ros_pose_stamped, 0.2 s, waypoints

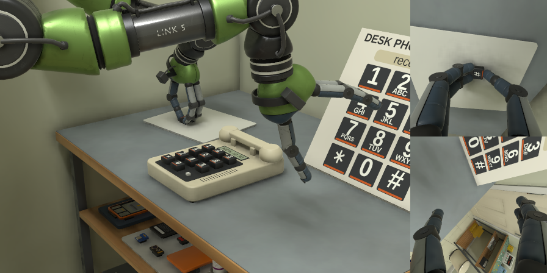R 534 -299 1012, 72 -12 -68, 67 -12 73, 126, tips 0 -75 146, 12 74 147, -12 74 147. L 522 310 864, 0 0 -100, -36 93 0, 16, tips 0 16 146, 12 -16 147, -12 -17 147. Base. Camera 23 -1002 1339, 36 86 -35, 92 -40 -3
right_pose: {position: {x: 0.5336, y: -0.2994, z: 1.0118}, orientation: {x: 0.703, y: 0.589, z: 0.258, w: 0.304}}
right_gripper: {position: 0.1261}
right_thumb: {thumb_x: 0.0000, thumb_y: -0.0749, thumb_z: 0.1456}
right_index: {index_x: 0.0115, index_y: 0.0737, index_z: 0.1467}
right_middle: {middle_x: -0.0115, middle_y: 0.0737, middle_z: 0.1467}
left_pose: {position: {x: 0.5222, y: 0.3101, z: 0.8638}, orientation: {x: 0.184, y: -0.983, z: -0.001, w: 0.001}}
left_gripper: {position: 0.0157}
left_thumb: {thumb_x: 0.0000, thumb_y: 0.0163, thumb_z: 0.1460}
left_index: {index_x: 0.0115, index_y: -0.0164, index_z: 0.1470}
left_middle: {middle_x: -0.0115, middle_y: -0.0167, middle_z: 0.1467}
base: {forward: 0.0000, left: 0.0000, turn_left: 0.000}

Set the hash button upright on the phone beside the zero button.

right_pose: {position: {x: 0.5339, y: -0.3001, z: 1.0115}, orientation: {x: 0.702, y: 0.587, z: 0.260, w: 0.309}}
right_thumb: {thumb_x: 0.0000, thumb_y: -0.0748, thumb_z: 0.1456}
right_index: {index_x: 0.0115, index_y: 0.0736, index_z: 0.1468}
right_middle: {middle_x: -0.0115, middle_y: 0.0736, middle_z: 0.1468}
left_pose: {position: {x: 0.5205, y: 0.3032, z: 0.8829}, orientation: {x: 0.196, y: -0.980, z: -0.001, w: -0.037}}
left_gripper: {position: 0.0000}
left_thumb: {thumb_x: 0.0000, thumb_y: 0.0075, thumb_z: 0.1416}
left_index: {index_x: 0.0115, index_y: -0.0091, index_z: 0.1445}
left_middle: {middle_x: -0.0115, middle_y: -0.0106, middle_z: 0.1442}
base: {forward: 0.0000, left: -0.0006, turn_left: 0.000}
